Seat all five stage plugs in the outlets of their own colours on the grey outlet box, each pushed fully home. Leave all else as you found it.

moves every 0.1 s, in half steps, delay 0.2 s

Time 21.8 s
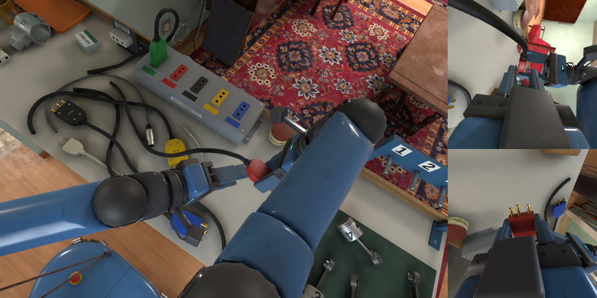C564 R540630295464593491454474415049e511562239 L526623293586538535537408509034e398597252

L553520520
L555524520
L547522519
L534514513
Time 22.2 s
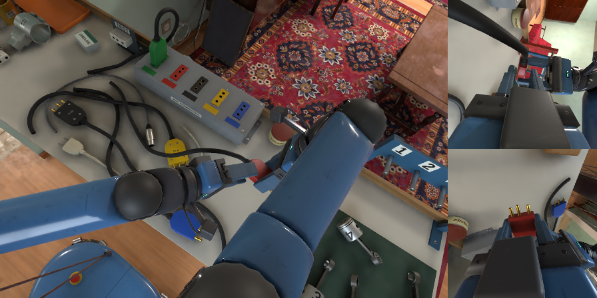C564 R540630295464593491454474415049e511562239 L531625296586538534538408509034e406594254

L516506506
L504500502
hold
L499498498500500500474
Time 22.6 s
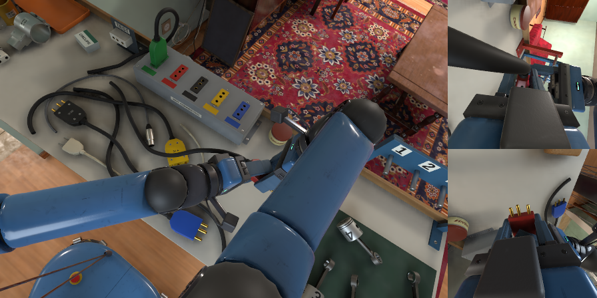C564 R541631295464593491454474415049e511562239 L541630299586539534538408509034e415590257

hold
hold
hold
hold
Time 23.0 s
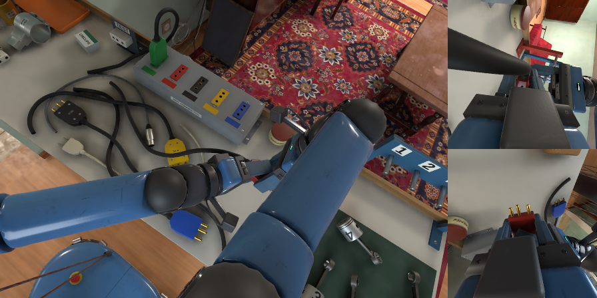C564 R540630295464593491454474415049e511562239 L541629299586539534538408509034e415590257

hold
hold
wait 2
R500500500501500502519
hold
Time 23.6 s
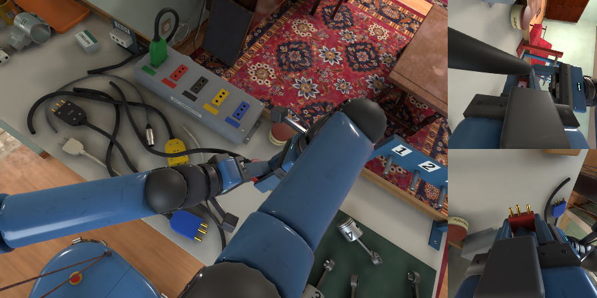C564 R541630295464593491454474415049e511562239 L541630299586539534538408509022e415590257

hold
hold
hold
hold
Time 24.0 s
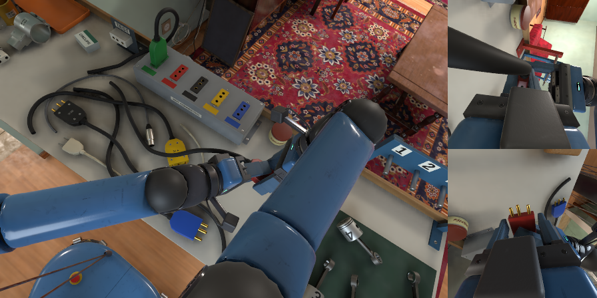C564 R541630295463593491454474415068e511562240 L541629299586539534538408509022e415590257

R502496499
R508474502
R518450505502502499500 L496498501501500502500
R515440507507508503500 L474488501505502507500
R501444509513516505500 L448478502510502510500
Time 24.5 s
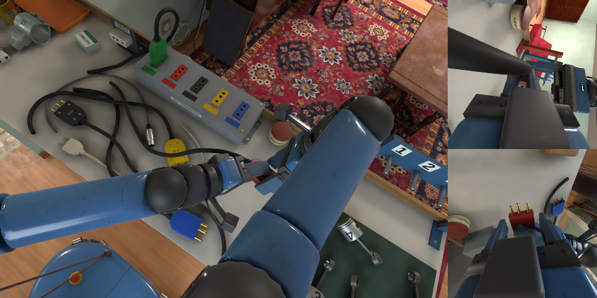C564 R542627295463593492454474415068e512561240 L541629299586539534538408509022e415590257

R478464510519522506500 L424470509512504514500
R454484510522526507500 L408466518517504517500
R438500512523528508500 L399468526519504521500
R429510510526528509497 L396472533522506524500
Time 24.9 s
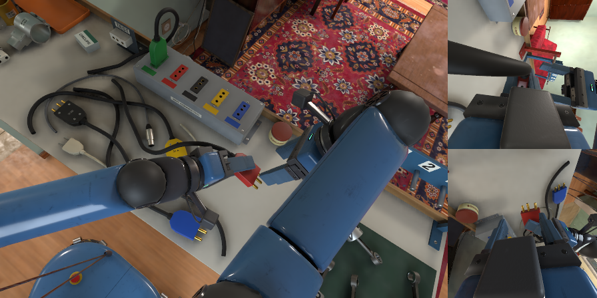C564 R542617297460592504445480419068e511566235 L531626300583543534545411503022e406594255

R425518511526528509500 L399476543523506526500
R422522510524528510500 L399478551524506527500
R420526511524528510500 L402480556525506529500
R419530513526528509500 L407484559527506528500
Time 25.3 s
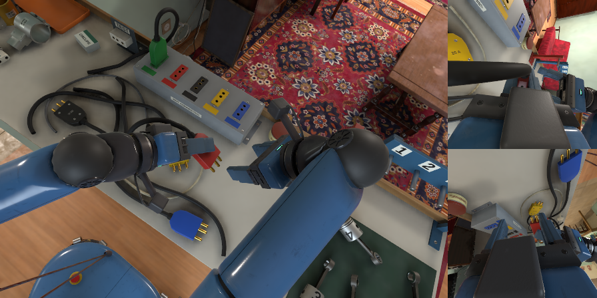C564 R525619299459585532428491431068e499582223 L506619308576552539561422486022e391599252

R420532511526526509500 L414486562527506528500
R423532512523526508500 L420488567525504529500
R429536513523528508500 L428492572526504531500
R434538514526528509500 L438494575526506531500
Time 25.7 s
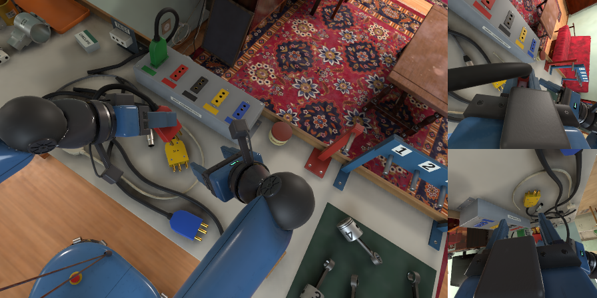C564 R508626302462575555416497446065e484594209 L486615321566559546574441469022e383600251

R450536515525526507500 L451496580525506529500
R465532517522522507500 L462500582527506528500
R482522510512514504500 L477504586527506528500
L495506591525506529500
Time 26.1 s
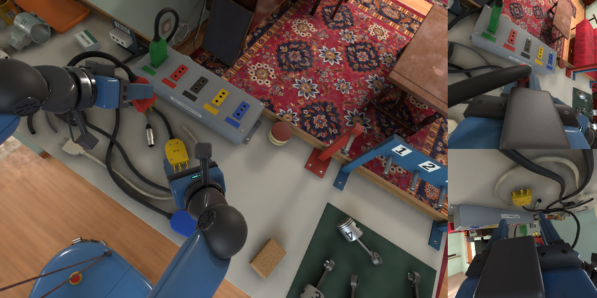C564 R495634305471561574407500464065e471599195 L473614337555563555583465457022e384599253

L523508593524504527500
L547514592522504524500
L564516578516504516500
L571514560508502509500
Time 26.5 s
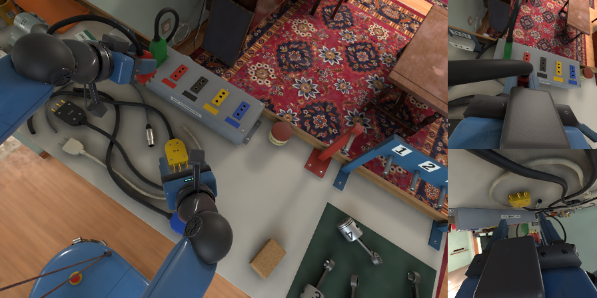C564 R494636306474558577405500468065e468599192 L474616358544563564586492449022e392597262

L566510542503500505500
L552508530
L531504513
hold
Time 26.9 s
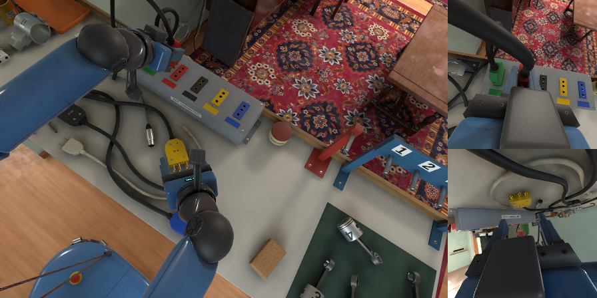C564 R494636306474559577405500468065e469599192 L488619370541562567585501448022e406590275

hold
hold
hold
hold
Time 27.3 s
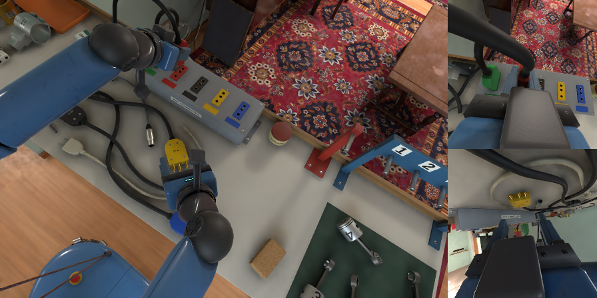C564 R494636306474559577405500468065e469599192 L491620371541562567585500447022e409588277

L500510500
L500518500502502499500
L500520500
L499516498
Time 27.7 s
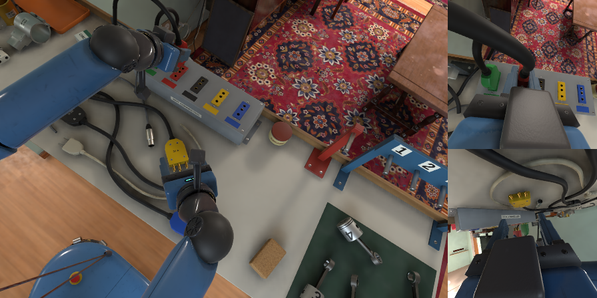C564 R494636306474559577405500468065e469599192 L491621371541562567585500447022e409588277

L499514498
L499518498
L501524502
R501500502 L501526502498500501500
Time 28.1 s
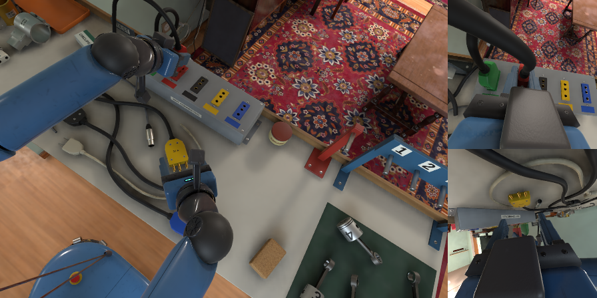C564 R494636306474559577405500468065e469599192 L490624371542561567585500447022e408588277

L501534502497500502500
L502538503
L502546503495500503500
L501554504493500505500
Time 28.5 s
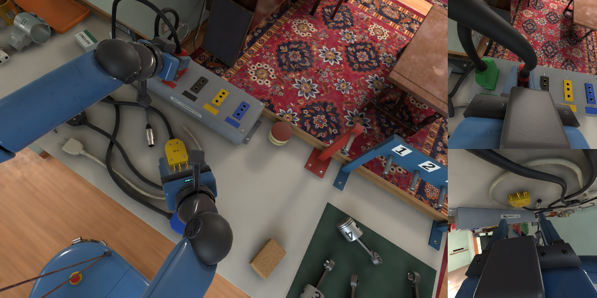C564 R493635305474558577405500468065e469599192 L491627371542561567585500447022e409588277

L501562504
L502560503
L502554503
L501540502495500503500
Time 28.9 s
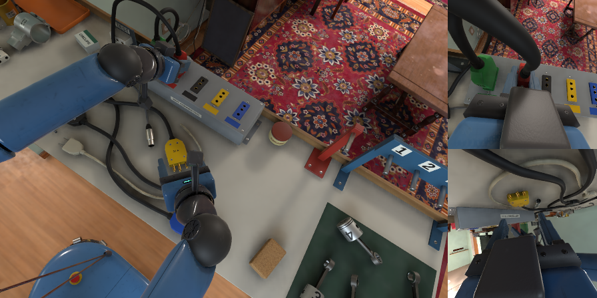C564 R493635305474558577405500468065e469599192 L491631372542562567585500447022e410587278

L498518501
L500500500498500501500
L499484498500500500500
L501472497502500499500
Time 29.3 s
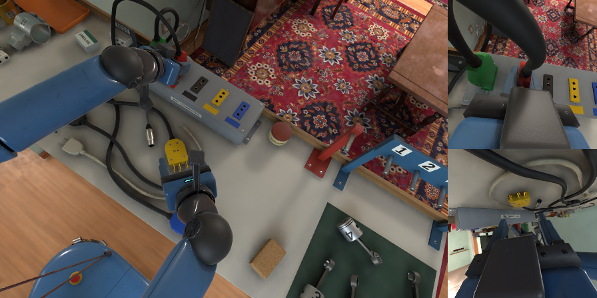C564 R494636306474558577405500468065e469600192 L491633372541563566585500447022e410587278

R497496495 L501470497
hold
L501470497
hold
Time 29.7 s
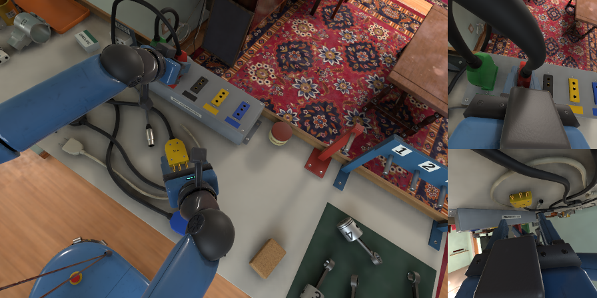C564 R494636307474559577405500468065e469600192 L491632372541563566585500447022e409588277

hold
hold
L497498495
hold
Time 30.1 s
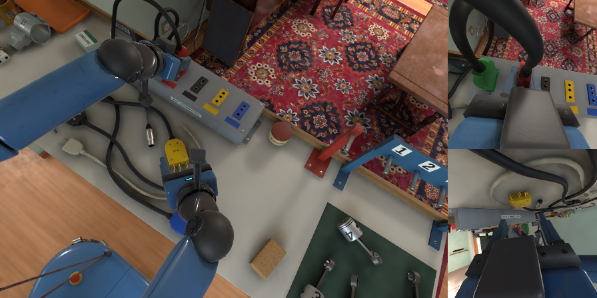C564 R494636306474559577405500468065e469599192 L491629372541562566585500447022e409588278

hold
L498510497
hold
R495502503
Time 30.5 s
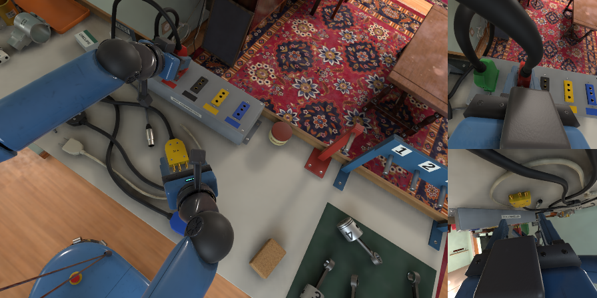C564 R494636306474559577405500468065e469599192 L491628372542561567585500447022e409588277

R489516520500498500500
R486530532 L498502497
R487540534
R488544525
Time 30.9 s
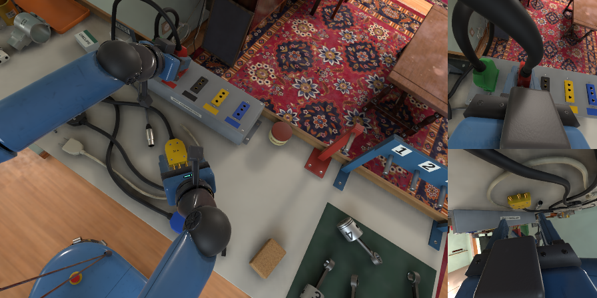C564 R493638309473559576406500467065e469599193 L491628372542561567585500447022e409588277

R494540512
R498528504
R500512500
R499502498
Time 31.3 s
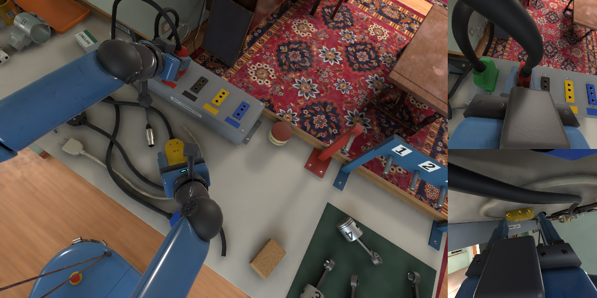C564 R491648314473559576406500467065e471598198 L491628372542561567585500447022e409588277

hold
R499500498500500500471 L498502497498500501512
hold
hold
R500498500
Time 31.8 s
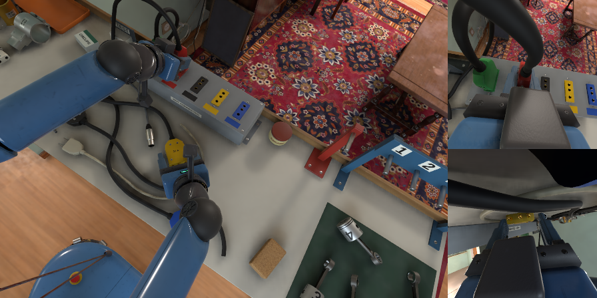C564 R491648314473559576406500467065e471598199 L491628372542561567585500447022e409588277

hold
hold
R500488500 L497492492
R500466500 L486478476
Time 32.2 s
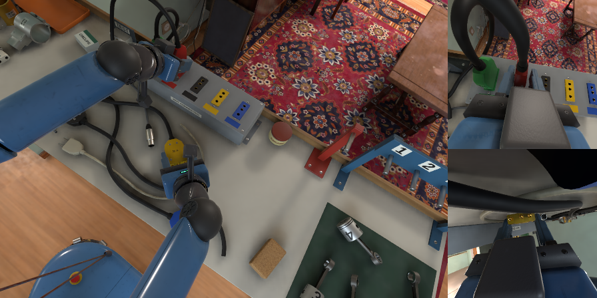C564 R490649314473559576406500467049e471598199 L491629372542562567585500447034e409588277

R501448497503498493500 L477466463496498501500
R502442496509494482500 L475460461486492497500
R503446498513492474500 L481460465476486497500
R506456501514492471500 L486468469472484498500
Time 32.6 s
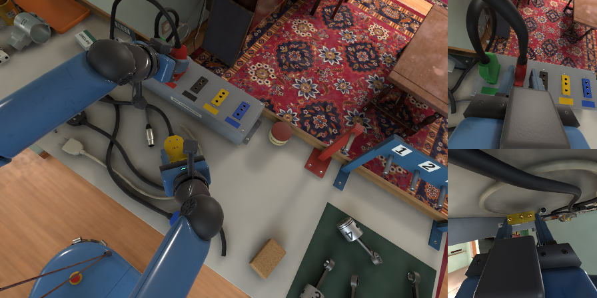C564 R491644314473559576406500467049e471599197 L489626368541562566585500447034e405591274

R506468501516492470500 L492474474469482497500
R506474501516490470500 L495478475466482497500
R506478501516490470500 L496478476467482498500
R504480499517492469500 L497482475466480500500
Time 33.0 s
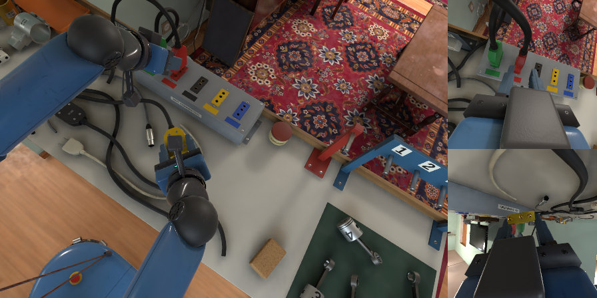C564 R492633313481555581411526462049e468599194 L485618360536574557590487459034e406590274

R503482498517492469500 L499482474466480500500
R505484497516490470500 L499484474467482498500
R506486498516490470500 L500486476467482498500
R504488499516492470500 L501488477468482500500
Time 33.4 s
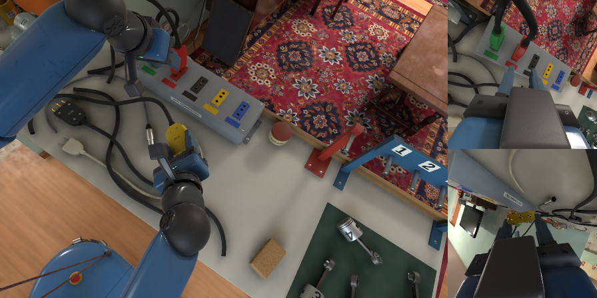C564 R493629313488549586423550461049e467600190 L484613354530586541595478477034e411587278

R504490499516492470500 L500490476467482501500
R504490499514492468500 L502490474467480501500
R503490498514492468500 L505490475467482501500
R503492498516492470500 L505492475468482503500
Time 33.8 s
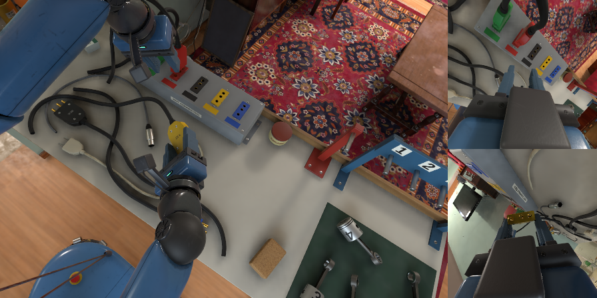C564 R494626313492541591440571463049e465600187 L485611349527594523596474496034e415582283

R505494497517492469500 L503492476468482503500
R505494497517492469500 L503494476468482503500
R503494498514490468500 L505496475468482503500
R503494498514490468500 L506496474468482503500
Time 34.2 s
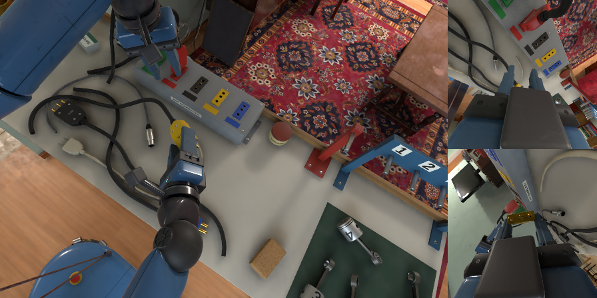C564 R495625313495533594458585468049e464600185 L485609344524597505596476514034e418578288

R503496498513492474500 L507496475468482503500
R502498499507496485500 L506498477466482504500
L506498477466484504500
L506500477468484503500
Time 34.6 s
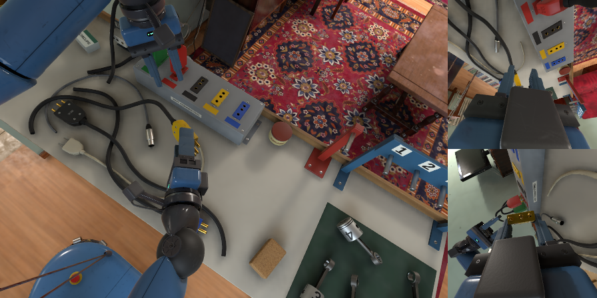C564 R496624312495523597481595477049e464600184 L487608339523596485593483533034e420573293

L507502475467484506500
L507506475467484506500
L508508477467484506500
L508512477467484506500
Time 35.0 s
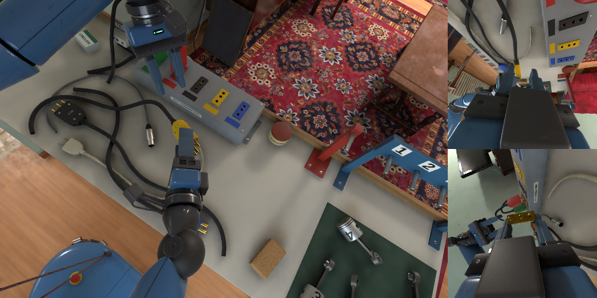C564 R496624313494521598485596478049e464600184 L488609333523589461588499548034e422569297

L508516477467484506500
L507524478469484507500
L506522484475488505500
L503510491487494502500
